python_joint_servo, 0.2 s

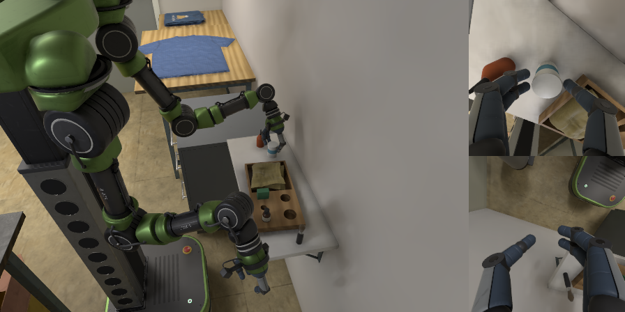R joints 21 -9 132 -26 -91 -145, 379 -388 122, 0 0 -100, -43 90 0, 35, tips 0 -27 145, 12 25 147, -12 25 147. L joints 7 19 87 37 -90 116, 604 217 60, -1 0 -100, 46 -89 0, 52, tips 0 35 145, 12 -34 146, -12 -34 146. Torso joints 608. Base. Camera 290 -752 904, 11 74 -67, 99 -17 -2
right.servo_j([0.369, -0.159, 2.298, -0.458, -1.589, -2.528])
right.gripper.move(0.035)
right.move_thumb(0.000, -0.027, 0.145)
right.move_index(0.012, 0.025, 0.147)
right.move_middle(-0.012, 0.025, 0.147)
left.servo_j([0.120, 0.323, 1.527, 0.645, -1.569, 2.021])
left.gripper.move(0.052)
left.move_thumb(0.000, 0.035, 0.145)
left.move_index(0.012, -0.034, 0.146)
left.move_middle(-0.012, -0.034, 0.146)
torso.move(0.608)
base.move(0.000, 0.000, 0.000)

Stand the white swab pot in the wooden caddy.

right.move_index(0.012, 0.025, 0.146)
right.move_middle(-0.012, 0.026, 0.147)
left.servo_j([0.120, 0.320, 1.515, 0.646, -1.556, 2.011])
left.gripper.move(0.053)
left.move_thumb(0.000, 0.036, 0.145)
left.move_middle(-0.012, -0.035, 0.146)
